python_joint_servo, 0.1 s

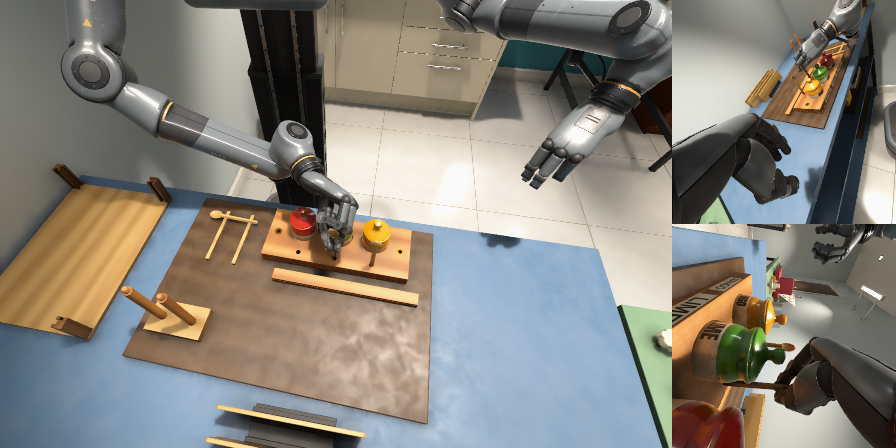R joints 44 16 -95 81 -50 -54 55, 492 168 120, 89 -5 -45, 19 94 27, 0, tips 15 39 123, 24 49 125, 6 44 67, -13 41 60. L joints -19 44 38 102 82 -91 -61, 355 550 189, 0 1 -100, -72 70 1, 32, tips 17 -23 123, 26 -71 124, 6 -71 124, -13 -40 66. Torso joints 814. Base. Camera 785 184 631, -55 -2 -83, -4 100 0
right.servo_j([0.764, 0.278, -1.665, 1.411, -0.873, -0.944, 0.953])
right.gripper.move(0.000)
right.move_thumb(0.015, 0.039, 0.123)
right.move_index(0.024, 0.049, 0.125)
right.move_middle(0.006, 0.044, 0.067)
right.move_ring(-0.013, 0.041, 0.060)
left.servo_j([-0.327, 0.770, 0.660, 1.786, 1.436, -1.591, -1.060])
left.gripper.move(0.032)
left.move_thumb(0.017, -0.023, 0.123)
left.move_index(0.026, -0.071, 0.124)
left.move_middle(0.006, -0.071, 0.124)
left.move_ring(-0.013, -0.040, 0.066)
torso.move(0.814)
base.move(0.000, 0.000, 0.000)

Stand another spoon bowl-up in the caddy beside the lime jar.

right.servo_j([0.760, 0.276, -1.669, 1.402, -0.879, -0.941, 0.962])
right.move_thumb(0.017, 0.044, 0.122)
right.move_index(0.023, 0.044, 0.123)
right.move_ring(-0.013, 0.041, 0.059)
left.servo_j([-0.326, 0.771, 0.659, 1.784, 1.436, -1.591, -1.060])
left.move_thumb(0.017, -0.022, 0.124)
left.move_ring(-0.013, -0.041, 0.067)
